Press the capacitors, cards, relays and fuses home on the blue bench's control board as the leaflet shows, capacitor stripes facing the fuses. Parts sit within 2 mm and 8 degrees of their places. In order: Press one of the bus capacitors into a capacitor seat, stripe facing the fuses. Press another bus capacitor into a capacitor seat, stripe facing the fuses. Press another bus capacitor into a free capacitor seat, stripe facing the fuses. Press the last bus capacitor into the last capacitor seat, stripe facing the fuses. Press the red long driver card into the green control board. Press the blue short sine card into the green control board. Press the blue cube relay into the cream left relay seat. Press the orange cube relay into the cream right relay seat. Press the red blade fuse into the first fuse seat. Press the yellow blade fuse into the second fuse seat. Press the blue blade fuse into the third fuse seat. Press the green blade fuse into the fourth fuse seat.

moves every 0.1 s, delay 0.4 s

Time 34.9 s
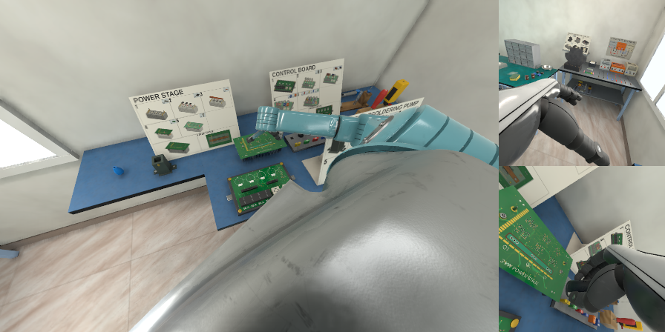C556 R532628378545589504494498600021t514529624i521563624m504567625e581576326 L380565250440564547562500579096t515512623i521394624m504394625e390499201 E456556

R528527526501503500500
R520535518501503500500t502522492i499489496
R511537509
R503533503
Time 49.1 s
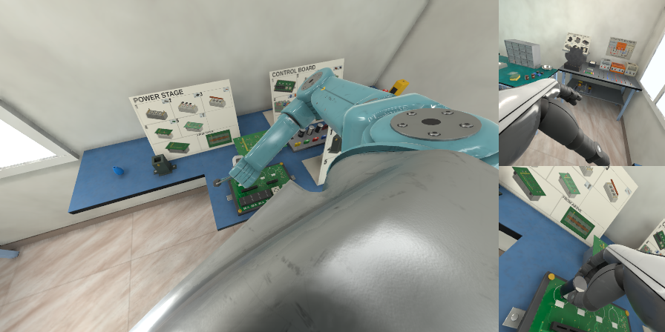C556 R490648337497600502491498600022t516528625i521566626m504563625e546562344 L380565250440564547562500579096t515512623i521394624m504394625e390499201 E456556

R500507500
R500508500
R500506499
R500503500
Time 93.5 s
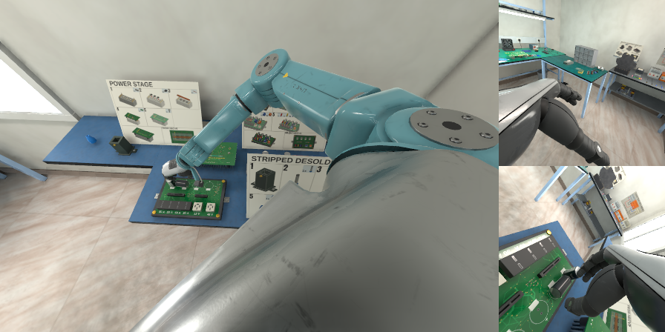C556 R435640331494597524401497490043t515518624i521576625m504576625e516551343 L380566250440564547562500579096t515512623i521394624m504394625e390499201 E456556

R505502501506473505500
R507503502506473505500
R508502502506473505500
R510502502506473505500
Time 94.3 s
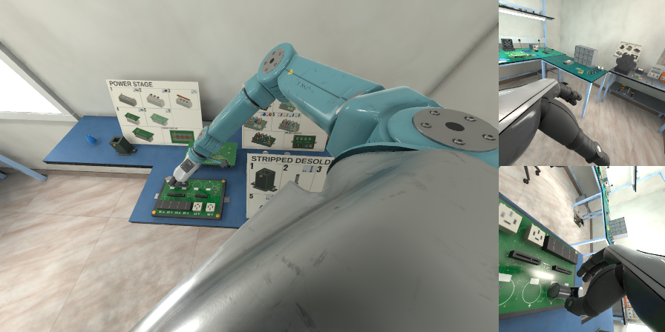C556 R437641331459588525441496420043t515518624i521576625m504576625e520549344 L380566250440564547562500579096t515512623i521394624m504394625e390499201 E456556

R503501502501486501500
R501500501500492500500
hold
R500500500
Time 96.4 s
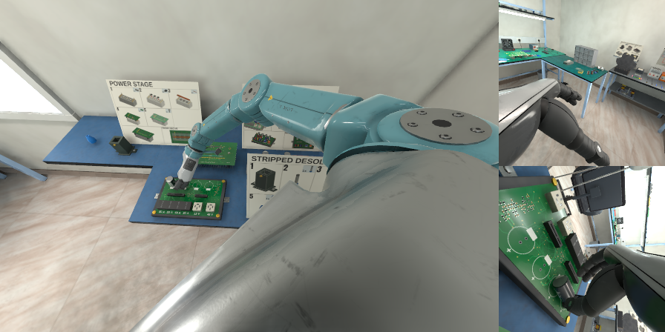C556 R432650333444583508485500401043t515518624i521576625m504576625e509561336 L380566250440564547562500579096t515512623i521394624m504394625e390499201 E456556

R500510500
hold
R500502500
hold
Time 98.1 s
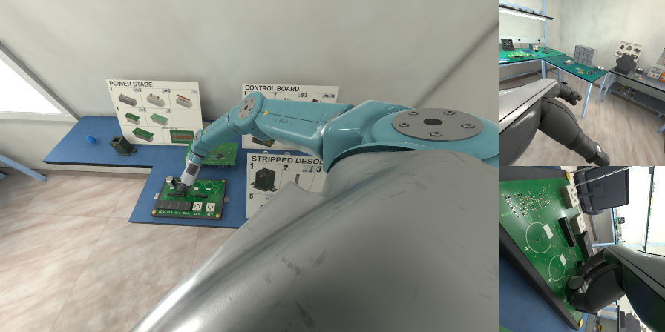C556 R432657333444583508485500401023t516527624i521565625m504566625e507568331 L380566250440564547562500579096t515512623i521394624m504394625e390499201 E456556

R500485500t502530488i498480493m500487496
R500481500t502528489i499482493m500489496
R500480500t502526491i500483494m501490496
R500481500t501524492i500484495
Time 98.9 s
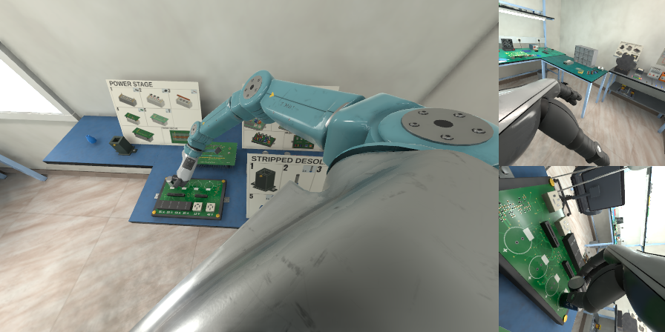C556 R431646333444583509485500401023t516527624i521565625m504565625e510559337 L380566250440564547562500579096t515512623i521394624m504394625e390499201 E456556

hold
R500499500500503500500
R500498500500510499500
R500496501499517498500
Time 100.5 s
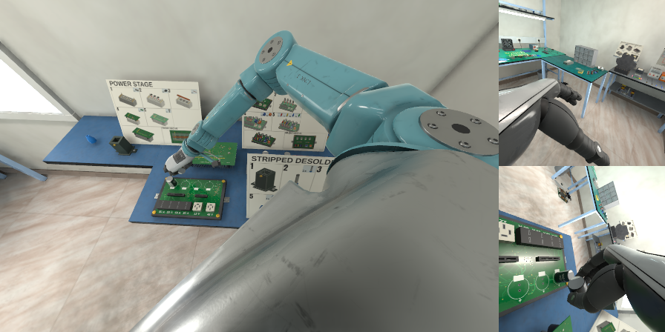C556 R434635337475592530413493451023t515527624i521565625m504566626e518544344 L380566250440564547562500579096t515512623i521394624m504394625e390499201 E456556

R517489513485524500500
R520488515484524501500
R525489516483523502500
R529489517482522503500
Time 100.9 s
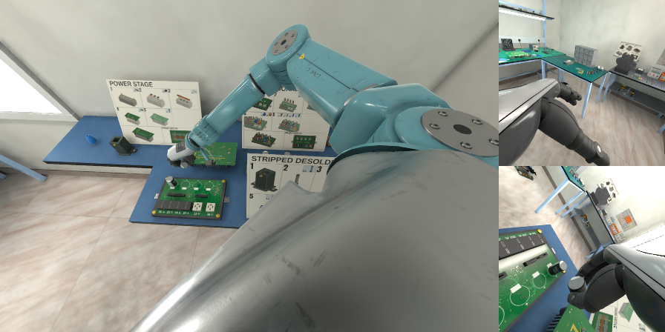C556 R439631341486597519401488489023t515527624i521565625m504566626e524542346 L380566250440564547562500579096t515512623i521394624m504394625e390499201 E456556

R533489518482522504500
R537490519482521505500
R541493520482521506500
R545496521482521508500
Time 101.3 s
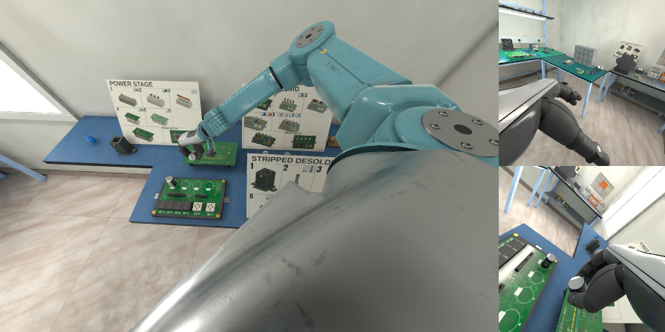C556 R449626347488599499404488527023t515527624i521565625m504566626e536541349 L380566250440564548562500579096t515512623i521394624m504394625e390499201 E456556

R549499522482520509500
R551504521483519510500
R550510520484518512500
R549518518486517514500
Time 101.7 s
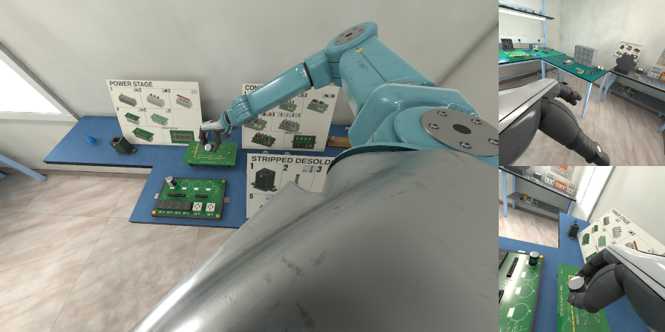C556 R465622355475594478419492559023t515527624i521565625m504566626e556541348 L380566250440564548562500579096t515512623i521394624m504394625e390499201 E456556

R547523516488515514500
R545528514489514514500
R541531513491515514500
R533533510494515511500
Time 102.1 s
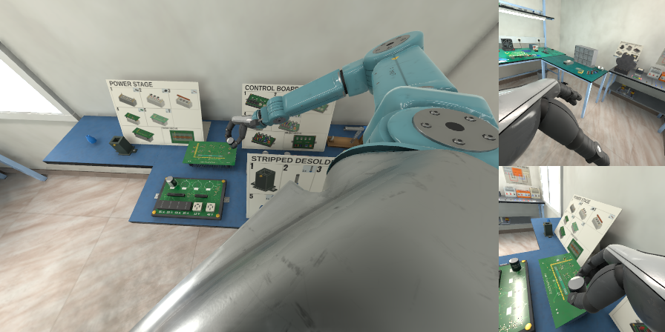C556 R485624363452581466440498580023t515527624i520565625m504566626e576543341 L380566250440564548562500579096t515512623i521394624m504394625e390499201 E456556

R519532505497512507500
R508530502499508503500
R502527500
R499520499
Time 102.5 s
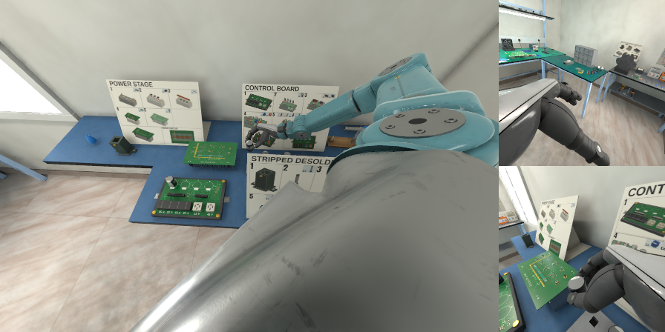C556 R503636369429563468459500591023t515527624i520565625m504566626e583550336 L380566250440564548562500579096t515512623i521394624m504394625e390499201 E456556

R499510499
hold
hold
hold
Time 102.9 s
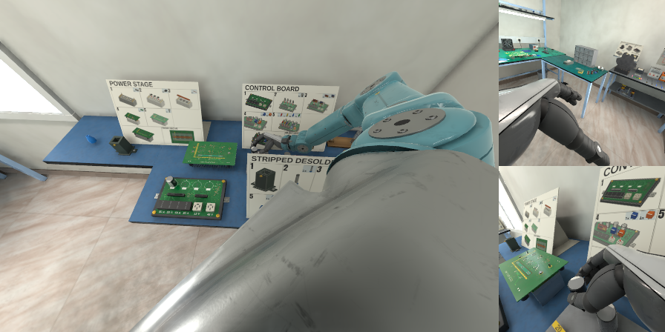C556 R507648370424559474468500595023t515527624i520565625m504566626e580559335 L380566250440564547562500579096t515512623i521394624m504394625e390499201 E456556

R500502501500501500500
R501505501500502501500
R501506501
R500505501
R500505499
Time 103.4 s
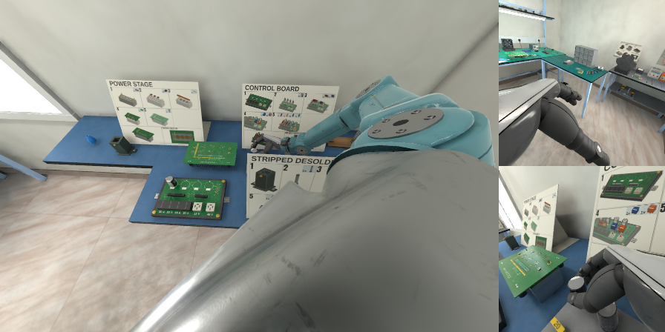C556 R507649369424560474468500595023t515527624i520565625m504566626e578561336 L380566250440564547562500579096t515512623i521394624m504394625e390499201 E456556

R500504499
R500502500
hold
hold
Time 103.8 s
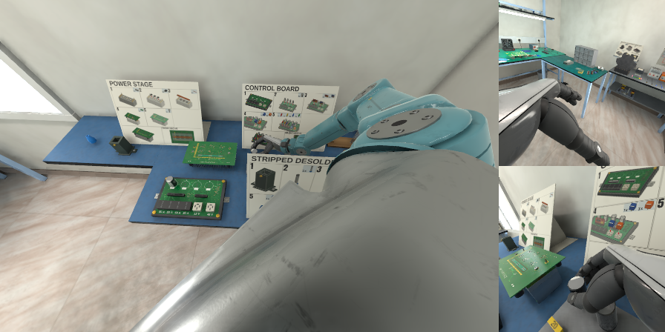C556 R507651370423559476470500595023t515527624i520565625m504566626e577563335 L380566250440564547562500579096t515512623i521394624m504394625e390499201 E456556

R500502500
R500503500
hold
hold
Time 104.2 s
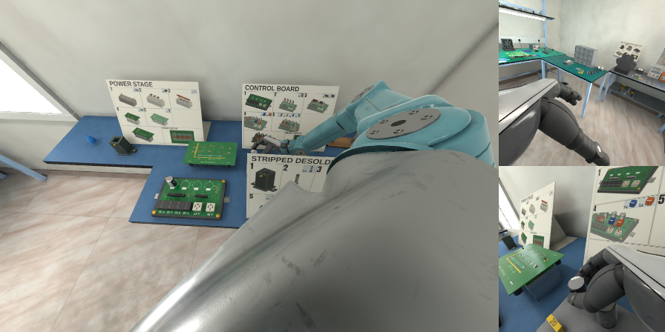C556 R507653370423559476470500595023t515527624i520565625m504566626e576564335 L380566250440564547562500579096t515512623i521394624m504394625e390499201 E456556

hold
Rt500511497i500493498m501495498
Rt500501500i500499500m500499500
Rt500499500i500501500m500501500
Rt500499500i500502500m500502500
Rt500499500i500502500m500503500
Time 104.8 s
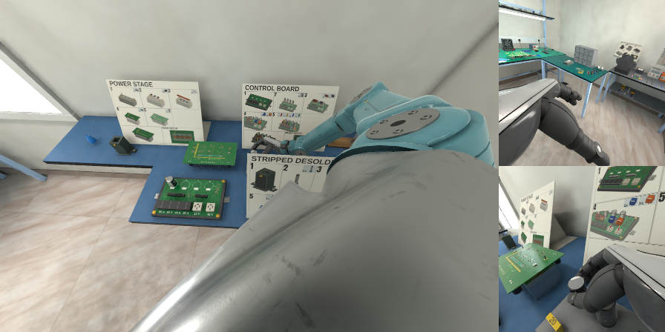C556 R507653370423559476470500595023t515527624i520565625m504566626e576565335 L380566250440564547562500579096t515512623i521394624m504394625e390499201 E456556

Rt500498500i500503500m500503500
Rt500496500i500505500m500505500
Rt500497500
hold
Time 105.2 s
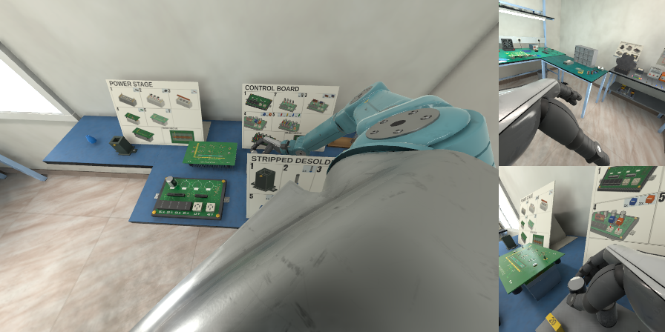C556 R507653370423559476470500595027t515524624i521566625m504567626e576565335 L380566250440564547562500579096t515512623i521394624m504394625e390499201 E456556

hold
R500495500
R500485500
R500475500
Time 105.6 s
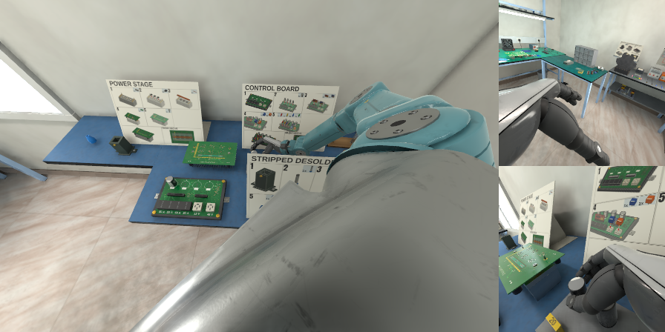C556 R507653370423559476470500595035t515521624i521571625m504572626e576565335 L380566250440564547562500579096t515512623i521394624m504394625e390499201 E456556

R500468500
R500461500
R500453500
R501448500500500500500
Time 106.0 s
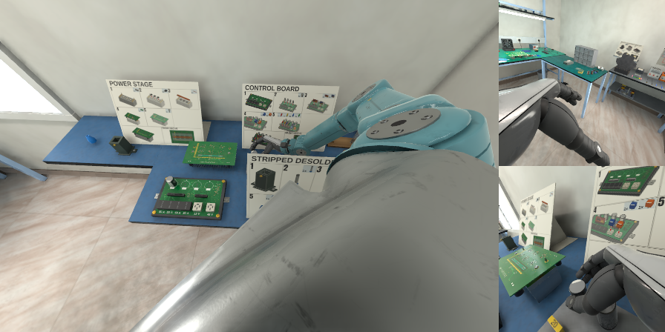C556 R507650370423559476470500595036t515521624i521572625m504573626e578563335 L380566250440564547562500579096t515512623i521394624m504394625e390499201 E456556

R502447500
R504447501501500498500
R508447502502501496500
R515452503503502493500
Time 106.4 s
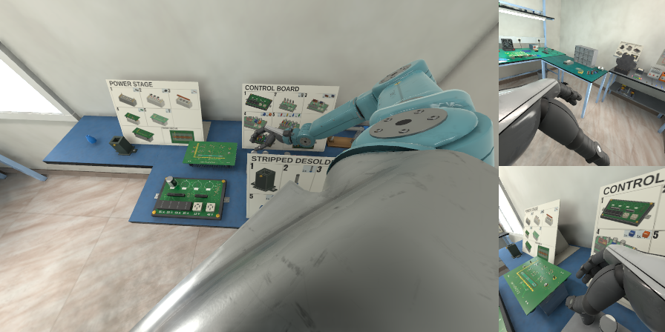C556 R507634370423559476470500595036t515521624i521572625m504573626e587551333 L380566250440564547562500579096t515512623i521394624m504394625e390499201 E456556

R522460505504504489500
R524474505504506487500
R521489504503507488500e514498481
R517499503502508489500
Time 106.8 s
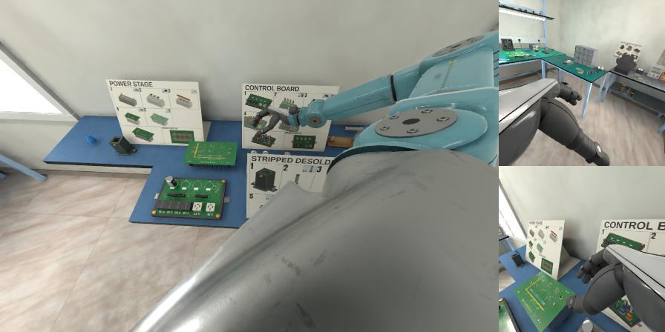C556 R509611371425562478471499596036t515521624i521572625m504573626e598537326 L380566250440564547562500579096t515512623i521394624m504394625e390499201 E456556

R515508502501510489500
R513515502501513490500
R509520502500515490500
R504524501498515490500
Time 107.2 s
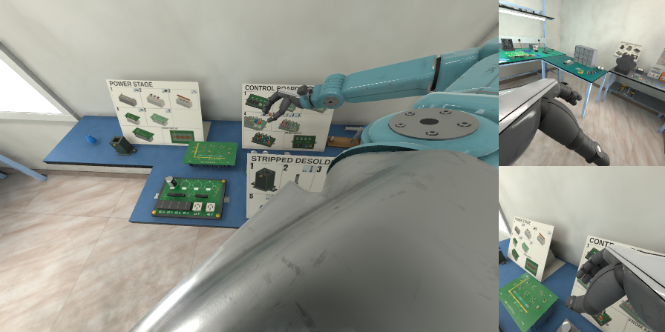C556 R519599373436576487479499598036t515521624i521572625m504573626e606531316 L380566250440564547562500579096t515512623i521394624m504394625e390499201 E456556

R499527500497515490500
R495529498497515490500
R491529498497515489500
R488531497496514488500
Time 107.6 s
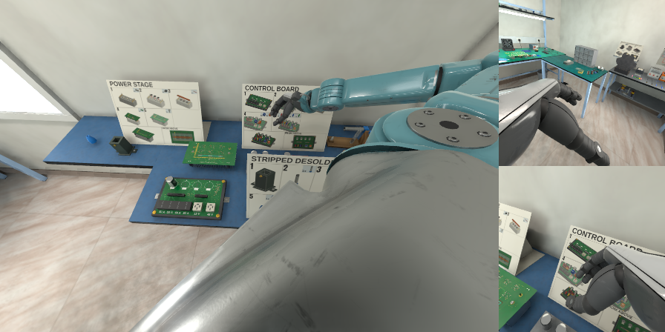C556 R525606375447585499497500600036t515521624i521572625m504573626e607536314 L380566250440564547562500579096t515512623i521394624m504394625e390499201 E456556

R483533496495513488500
R480533495495512487500
R477533495496512486500
R475533495496512486500
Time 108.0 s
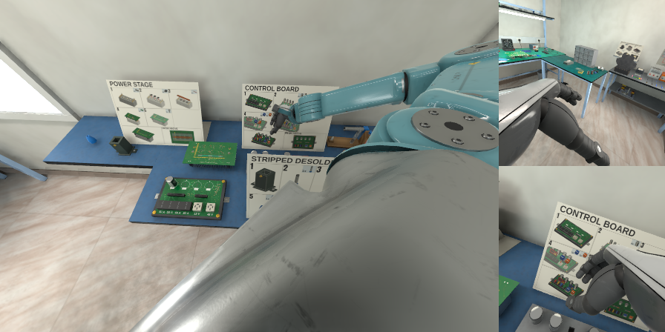C556 R524618374461592505520503598036t515521624i521572625m504573626e598539325 L380566250440564547562500579096t515512623i521394624m504394625e390499201 E456556

R475531495496511487500e437517521
R476527495496510488500
R481520497498509490500
R487514497498508494500
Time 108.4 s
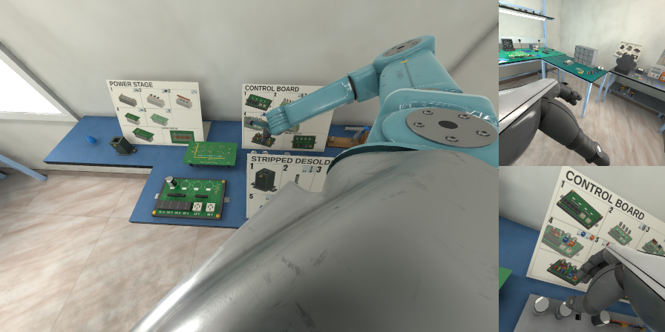C556 R516632372480598504539504592036t515521624i521572625m504573626e577545340 L380566250440564547562500579096t515512623i521394624m504394625e390499201 E456556

R494508498499505497500
hold
hold
hold
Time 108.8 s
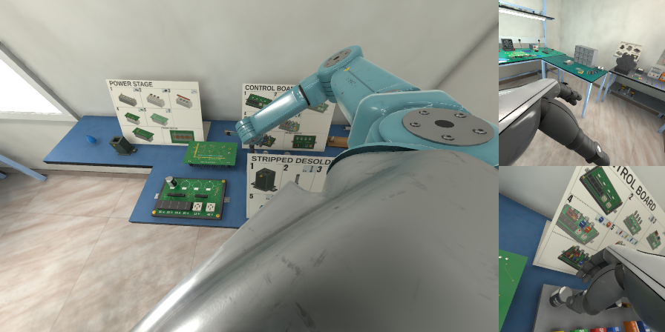C556 R508644370497600501553501585036t515521624i521572625m504573626e553552347 L381565250440564547562500579096t515512623i521394624m504394625e390499201 E456556

R501505500i500501500
R501510500
R501511500
R500510500
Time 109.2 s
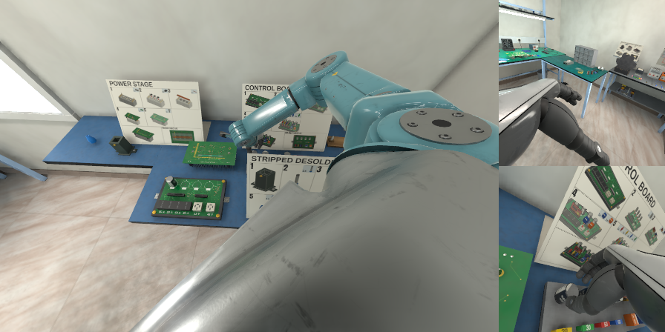C556 R506646370500600500557500582036t515521624i521572625m504573626e549554347 L380565250440564547562500579096t515512623i521394624m504394625e390499201 E456556

R500510500
R500510500
R500506500
hold
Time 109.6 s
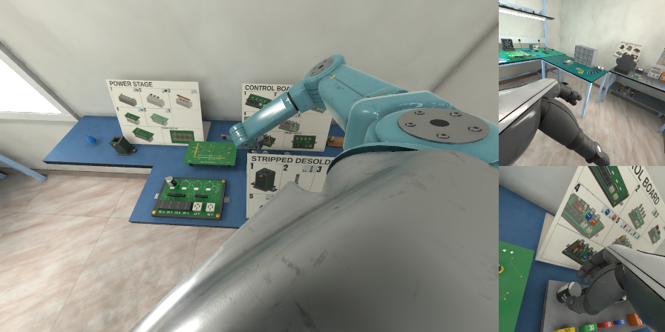C556 R506649370500600500557500582037t515521624i521573626m504573626e548556346 L380565250440564547562500579096t515512623i521394624m504394625e390499201 E456556

hold
R500500499
Rt500503500i500497500m500496500
Rt500505500i500495500m500494500
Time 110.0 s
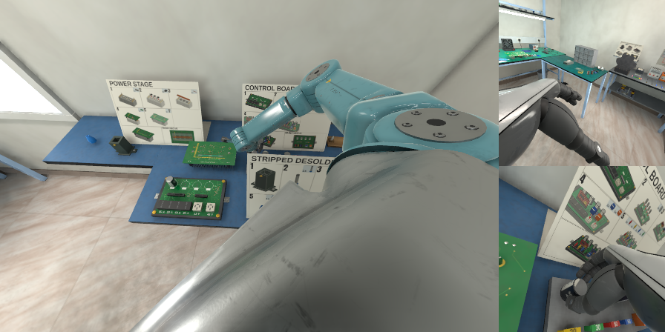C556 R506653370500600500557500582037t515521624i521573626m504573626e547558346 L380565250440564547562500579096t515512623i521394624m504394625e390499201 E456556

Rt500505500i500494500m500494500
Rt500504500i500494500m500494500
Rt500504500i500495500
Rt501506499i500496499m500497499
Rt502519494i500488496m500494497
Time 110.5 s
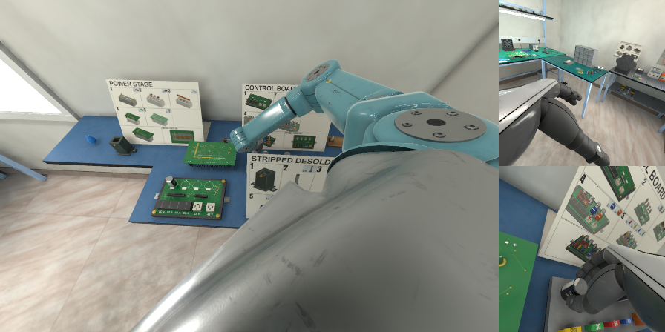C556 R506653370500600500557500582032t515523624i521570626m504570626e547558346 L380565250440564547562500579096t515512623i521394624m504394625e390499201 E456556

Rt503530489i499481493m501491496
R500499500t502525491i499484494m501492496
R500493500t502524492i499483494m501491496
R500485500t502522493i500484495m500492497
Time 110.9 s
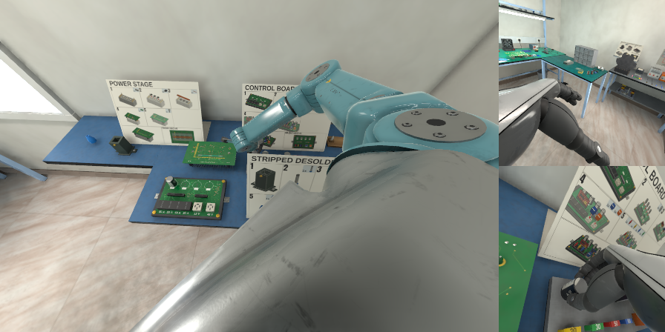C556 R506653370500600500557500582025t515526625i521566626m504565626e547558346 L380565250440564547562500579096t515512623i521394624m504394625e390499201 E456556

R500479500t502521494i500485496
R500477500t501519494i499487496m500493498e507485503
R500477501t501517495i499488496m501494498
R500480500t501515496i499489497
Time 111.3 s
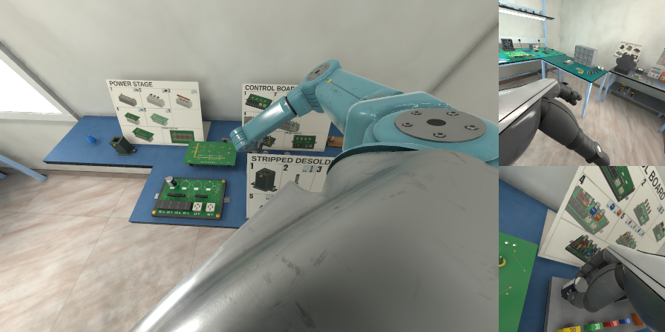C556 R506652370500600500557500582022t515528624i521565625m504564625e548557346 L380565250440564547562500579096t515512623i521394624m504394625e390499201 E456556

R500488500t501514496i499490497m501495498
Rt501514496
Rt501513497m500496499
hold
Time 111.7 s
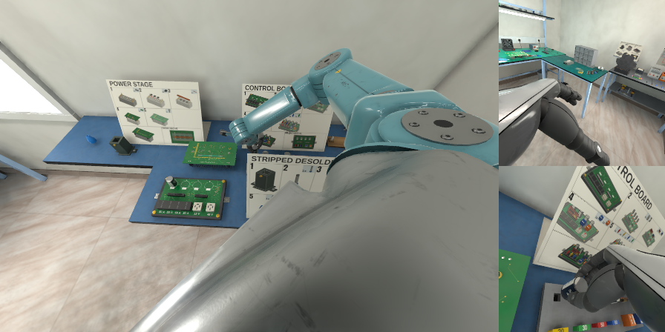C556 R506642370500600500557500582022t515528624i521565625m504564625e551552347 L380566250440564547562500579096t515512623i521394624m504394625e390499201 E456556

R499498500t501515496m500495498
R498489499500497500500
R494478498500493500500
R481472495500485500500
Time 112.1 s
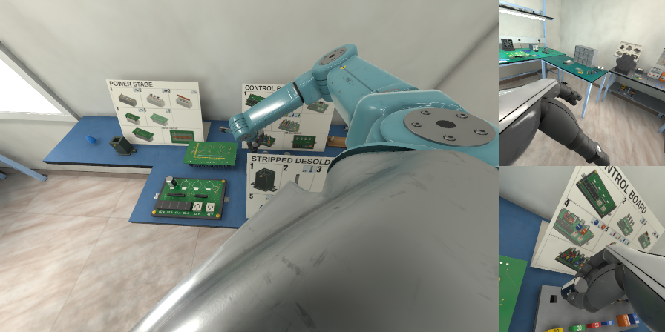C556 R506639370500600500557500582023t515527624i521565625m504564625e552551347 L380566250440564547562500579096t515512623i521394624m504394625e390499201 E456556

R468471491500478500500e495485503
R460476487500474500500e489487503
R459482485500472500500e486491502
R461488483500471500500e488492502
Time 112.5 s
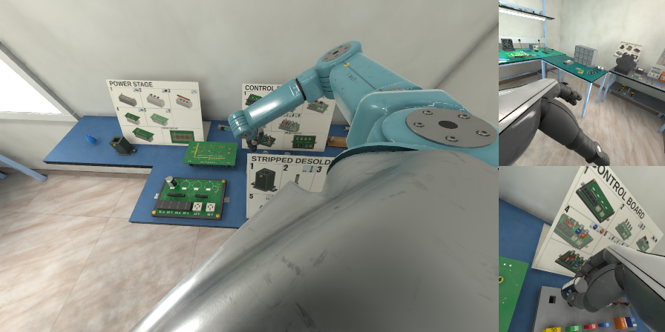C556 R505635369500600500553500585022t515527624i521565625m504564625e554548347 L380566250440564547562500579096t515512623i521394624m504394625e390499201 E456556

R464493482500471500500e487496501
R466496482500471501500e491496501
R468499482500471501500e490498500
R470501481500471500500e491499500
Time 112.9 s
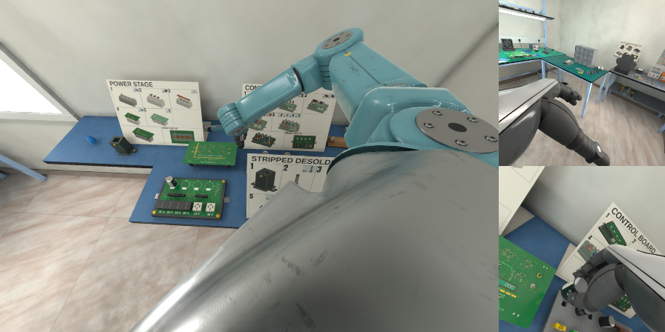C556 R489624365500600500518500598022t515527624i521565625m504564625e550543348 L380566250440564547562500579096t515512623i521394624m504394625e390499201 E456556

R472502481500471500500e492498500
R474504481500471501500e492498500
R475505481500471501500
R477506481500471500500
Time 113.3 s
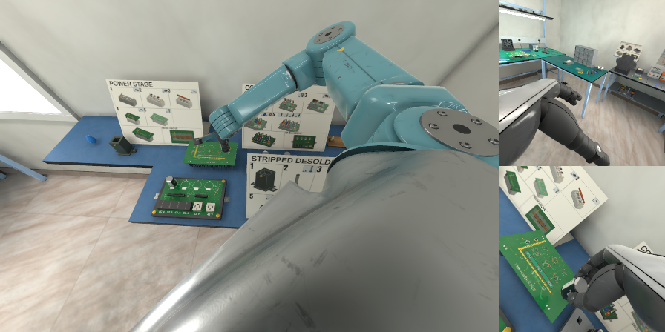C556 R475622357500600501475499597022t515527624i521565625m504564625e545541349 L380566250440564547562500579096t515512623i521394624m504394625e390499201 E456556

R479508481500472500500
R482511481500472500500
R486515481499471500500e488499499
R492519480499471500500e489499499
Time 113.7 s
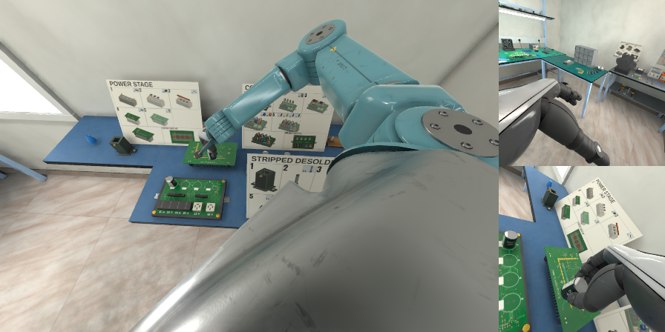C556 R463624349500600501436499577022t515527624i521565625m504564625e541541349 L380566250440564547562500579096t515512623i521394624m504394625e390499201 E456556

R498523481500471500500e491507498
R504529482500473500500e495514498
R508532486499476500500e494514498
R507530491499483500500
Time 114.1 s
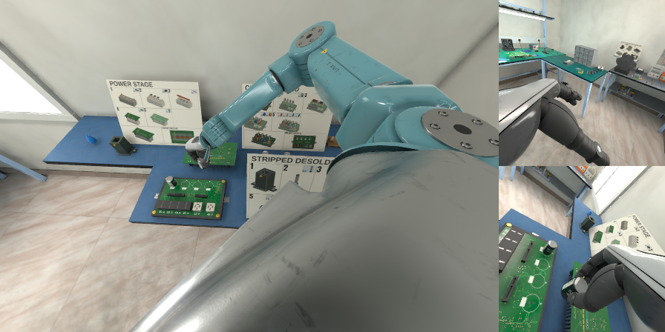C556 R455629340500600501410500543022t515527624i521565625m504564625e536541349 L380566250440564547562500579096t515512623i521394624m504394625e390499201 E456556

R503524496500490500500
R501514498500495500500
hold
Rm501496499
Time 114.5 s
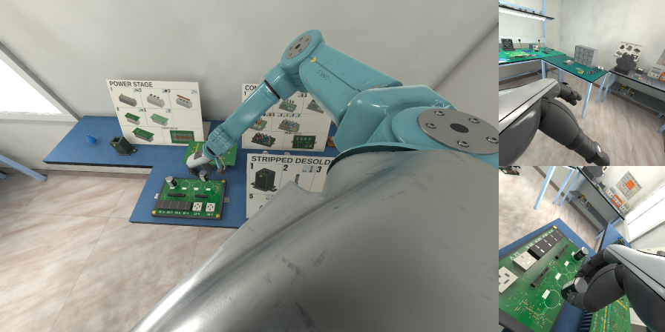C556 R456641333500600500400500504022t515527624i521565625m504564625e532545348 L380566250440564547562500579096t515512623i521394624m504394625e390499201 E456556

hold
R500501501
R500504501500501500500
R501506501
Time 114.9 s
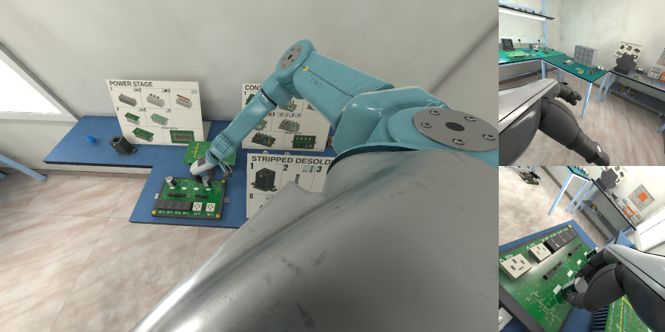C556 R456647331500600500400500494022t515527624i521565625m504564625e530549347 L380565250440564547562500579096t515512623i521394624m504394625e390499201 E456556

R501506501500501500500
R500505501
R500505501
R500504500
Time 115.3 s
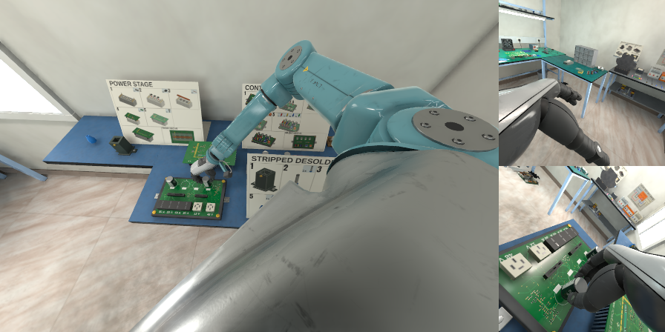C556 R457648332500600500400500494023t515527624i521565625m504564626e530549347 L380565250440564547562500579096t515512623i521394624m504394625e390499201 E456556

R501504500
R501503500
hold
hold
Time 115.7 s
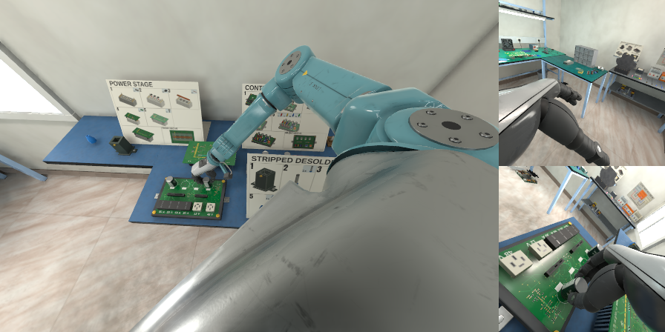C556 R457650332500600500400500495023t515527624i521565625m504564626e530551346 L380565250440564547562500579096t515512623i521394624m504394625e390499201 E456556

Rt501508498i499495498m500498499
Rt501500500i500499500m500499500
Rt500499500i500501500m500501500
Rt500499500i500502500m500502500
Rt500499500i500502500m500503500
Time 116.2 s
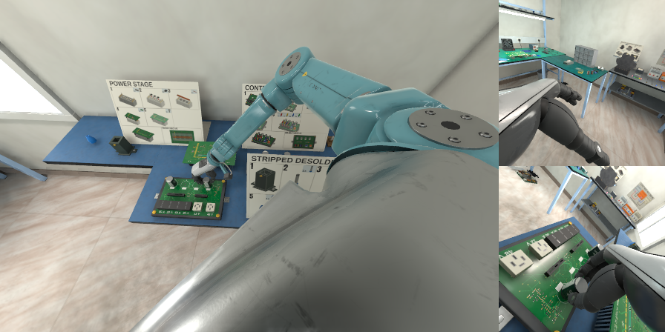C556 R456650332500600500400500495023t514527624i521565625m504564626e530552346 L380566250440564547562500579096t515512623i521394624m504394625e390499201 E456556

Rt500498500i500502500
hold
Rt500499500m500502500
R500498500t501501500
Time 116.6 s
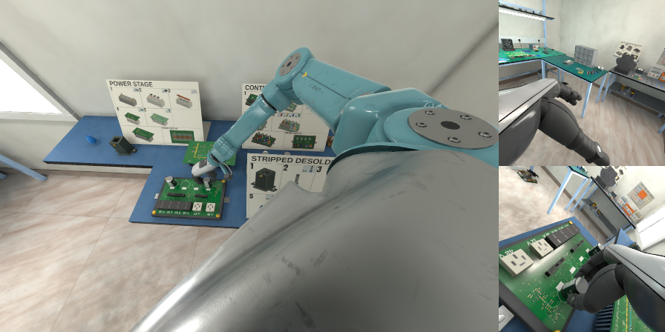C556 R457651332500600500400500495026t514525624i521567625m504566626e531552346 L380566250440564547562500579096t515512623i521394624m504394625e390499201 E456556

R500494500
R500491500
R500490500
R500492500
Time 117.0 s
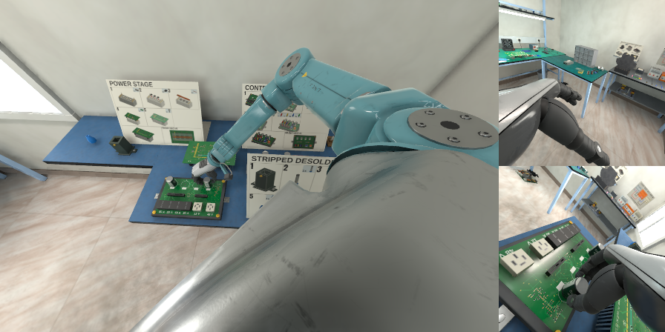C556 R457651332500600500400500495030t514524624i521569625m504568626e531552346 L380565250440564547562500579096t515512623i521394624m504394625e390499201 E456556

hold
R500499500
hold
hold
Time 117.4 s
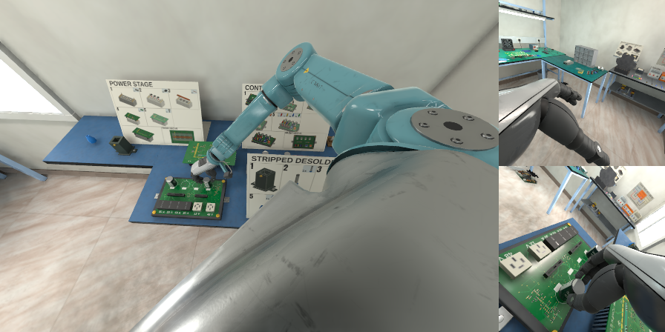C556 R457648332500600500400500495030t515525624i521569625m504569626e531549347 L380565250440564547562500579096t515512623i521394624m504394625e390499201 E456556

R500499500t500505500i500495500m500494499
hold
R500499500t500505500i500495500m500494500
Rt501507498i499495498m500499499
